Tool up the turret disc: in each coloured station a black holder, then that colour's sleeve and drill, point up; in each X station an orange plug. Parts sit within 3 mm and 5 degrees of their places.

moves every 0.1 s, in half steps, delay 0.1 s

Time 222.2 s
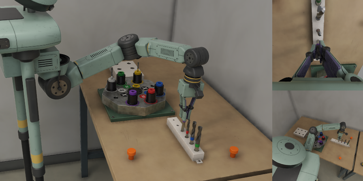C526 R557669543497600499404497471009e499624610

R497486500500500500500
hold
R497486500501500498500
R491484498502500494500
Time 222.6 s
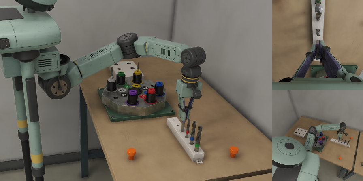C526 R557669543499600500404499471009e498623610

R490484497502500491500
R500484500499500504500
R510484503495500516500
R502484501499500504500
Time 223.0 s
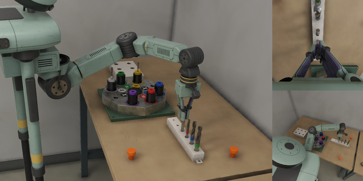C526 R557669543497600499404497471009e499624609

R487484497504500485500
R493484499501500493500
R508484503496500512500
R502482501498500506500
